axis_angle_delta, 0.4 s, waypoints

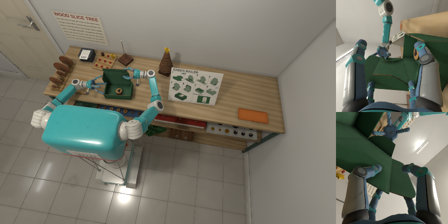R 563 -83 1012, -3 100 -2, 7 2 100, 62, tips 0 -38 123, 37 0 123, 0 37 123, -36 0 123. L 475 103 927, 7 -100 6, -69 -9 -72, 126, tips 0 68 124, 73 0 123, 0 -73 123, -70 0 124. Base. Camera -318 -480 2176, 45 1 -90, 12 -99 5

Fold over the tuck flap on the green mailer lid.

right position: -0.5 0.0 -1.5; rotation: 0.05 -0.99 0.14 14.5; gripper: 5.9; thumb: 0.0 0.3 -0.1; index: 0.0 0.0 0.0; middle: 0.0 0.0 0.0; ring: -0.1 0.0 0.0
left position: 0.1 0.2 -1.6; rotation: 0.80 0.57 0.18 1.8; thumb: 0.0 1.4 -0.5; index: 0.0 0.0 0.0; middle: 0.0 0.0 0.0; ring: -2.8 0.0 -1.9
base: 0.0 0.0 0.0
